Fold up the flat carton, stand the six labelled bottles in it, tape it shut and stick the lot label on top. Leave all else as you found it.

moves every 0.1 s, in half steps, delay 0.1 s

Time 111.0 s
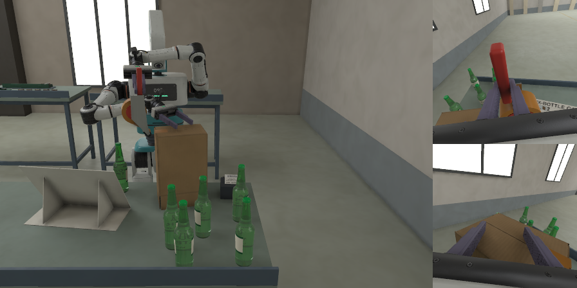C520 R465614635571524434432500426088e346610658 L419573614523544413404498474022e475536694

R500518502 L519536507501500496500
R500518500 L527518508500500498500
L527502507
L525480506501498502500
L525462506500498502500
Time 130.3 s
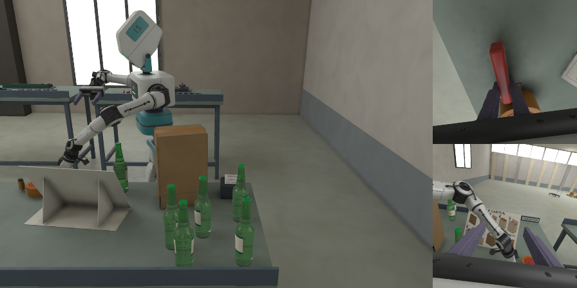C520 R325602693502524403400500498088e309588832 L294708651458590494514500401022e380603634

hold
R500498500500500500460
R500500500500500500460
R500500500500500500460
R500500500500500500460
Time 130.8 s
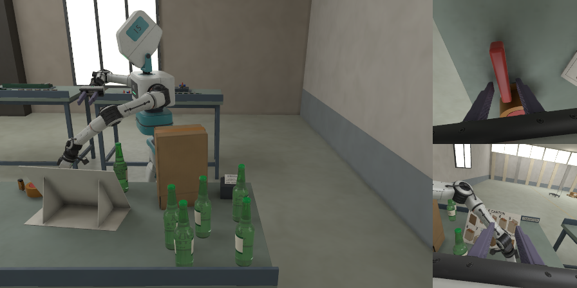C520 R326602693502524403400500498047e309588832 L293707651457590494514500401052e380603633

R500500500500500500475
hold
R493510501504500505500 L507488499
R478528502510502515500 L517468502
R459552507518502526500 L526438503
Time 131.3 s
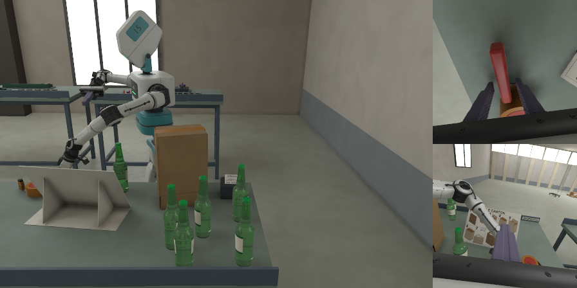C520 R324604693501526404400497498000e309586832 L295706651457590494514500401052e382600631

R439576514528502536500 L534408505
R427588524536502543500 L529390505
R424590534539500545500 L514382503
R423586544540498543500e506452489 L504378502e526434489
R423582553544494540500e507452488 L500378500e523434495
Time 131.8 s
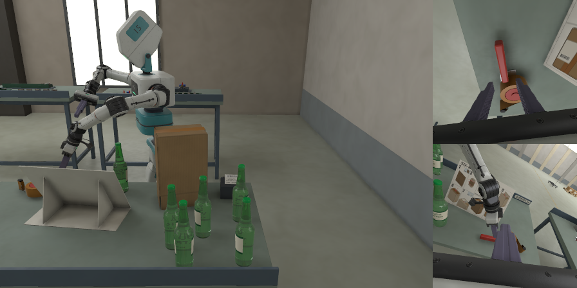C520 R309623698488549414406466494000e310578830 L301682651456590494514500401052e390588625

R423576560545492539500e507458488 L500378500e523442496
R427570567544490536500e506464489 L499380502e522448501
R437558564539492528500e506472489 L497384501495504504500e522452501
R453540552530494521500 L495394497485510510500e525458500
R471522532518496512500 L492420493472518517500e523468499
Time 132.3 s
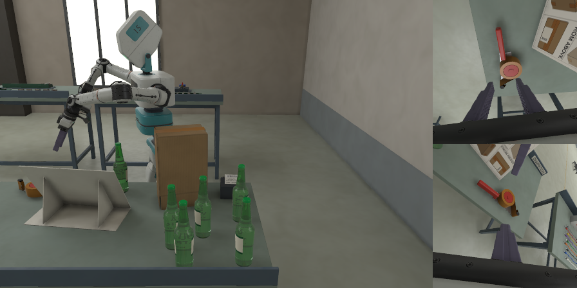C520 R289643715473572436423444469000e312568828 L301648652455589493513499401052e397572624

R489508512509498505500 L485454490460524526500
R499502502 L479478488452526533500
L475488491451528535500
L475492495454528534500
L474492497453528536500
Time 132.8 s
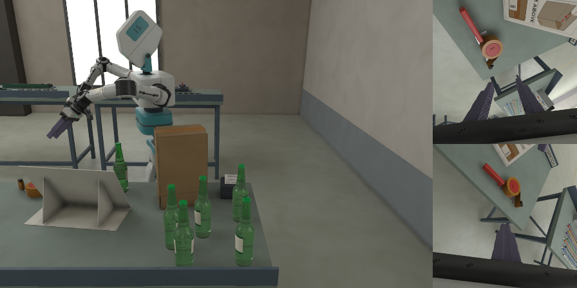C520 R285646719470576442427443462000e312567827 L296636649431568476496463407052e402569623

L474490497453530536500
L476488498453530536500
L479484500453530536500
L483480502453532536500e528560483
L488476500453534536500e539564483
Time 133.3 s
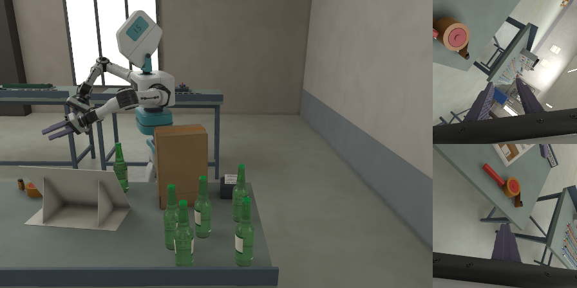C520 R285646719470576442427443463000e312567827 L290633649407530477492425434052e404581620

L495472497453534536500e543550485
Re500498500 L502470496456534535500e543534489
Re500498500 L510470494457534533500e542524491
L518468492456534530500
L526466489457534529500
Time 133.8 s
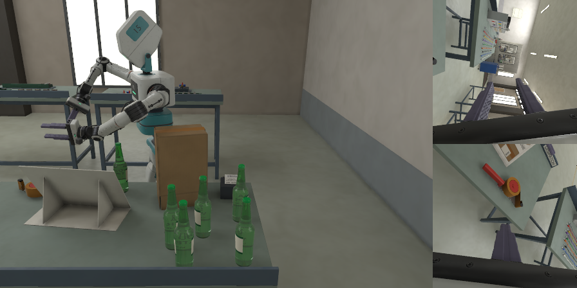C520 R285646719470576442427443463000e312566827 L290625647401490506508403475052e417593616

L536462485455534528500
L547460480455536528500
L556456476456540526500e527484497
L569458470453542522500e527488497
L580460462453542522500
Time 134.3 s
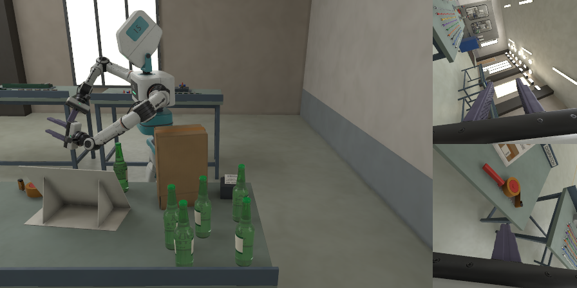C520 R285646719470576442427443463000e312566827 L300616642412477541528404507052e424591615

L589460455455542519500
L595460452456542517500
L600460448457544515500
L593464451460542514500
L568472464469532515500
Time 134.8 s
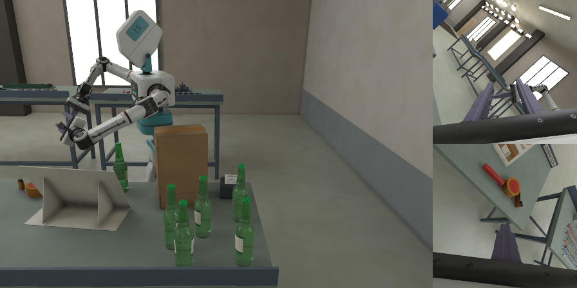C520 R285646719470576442427443463000e312566827 L325605628439490579551419530052e425587615

L541480479479524513500
L519490495
L504496502
hold
hold
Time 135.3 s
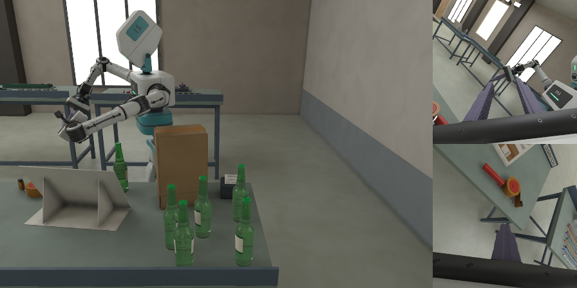C520 R285646719470576442427443463000e312566827 L336601622454500589563429532052e417586616

hold
hold
L501500503
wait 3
B500500503
B500500508
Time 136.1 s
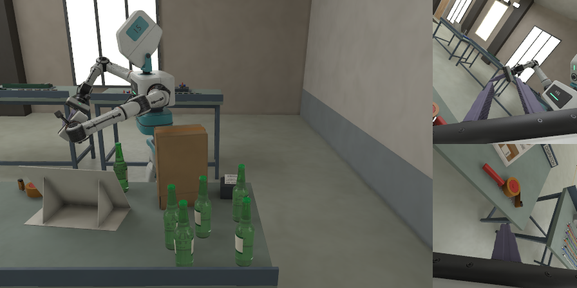C520 R285646719470576442427443463000e312566827 L336601622454500589563429532052e417586616

B500500516
B500500524
R501500498 B500500531
L501500498 B500500538
B500500544
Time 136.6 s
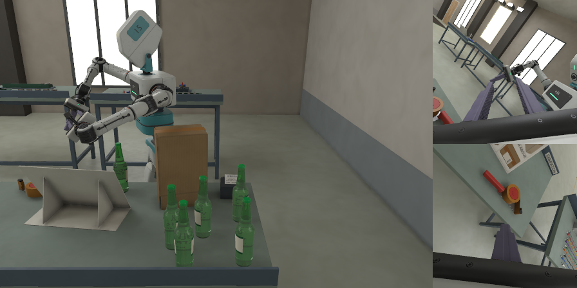C520 R289646708475576440430443456000e305566816 L347601616447500585560429538052e431586617

R501500498 L503500500 B500500551
B500500557
B500500562
B500500566
L500500500 B500500570
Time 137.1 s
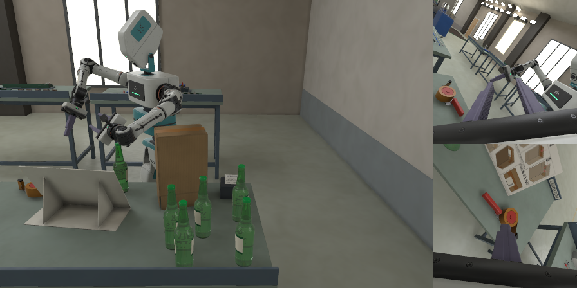C520 R301646681489576436441443443000e293566789 L378601604430500571550429549052e461586623

B500500574
B500500577
L503500500 B500500580
R502500499 B500500581
B500500582
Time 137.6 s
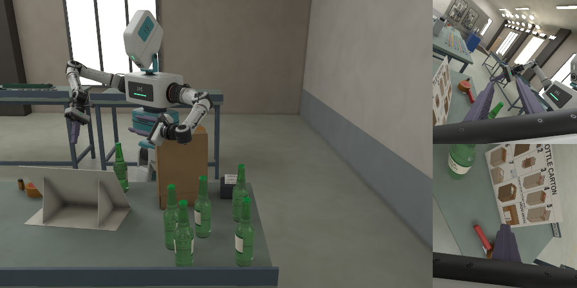C520 R324646654506576435458443429000e288566759 L418601599414500550536429561052e491586637

B500500582
B500500581
R498498501 B500500580
B500500578
B500500575
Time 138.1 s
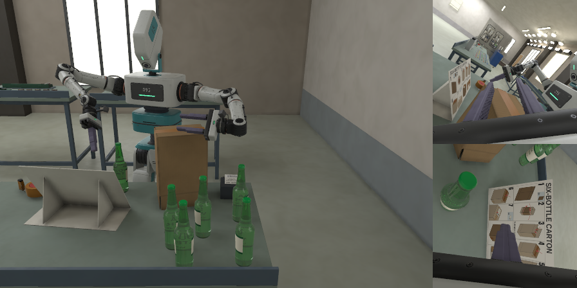C520 R359646630526576440482443420000e293566719 L466601607402500521515429569052e523586666

R500500500 B500500572
L498500500 B500500568
B500500564
B500500558
B500500553
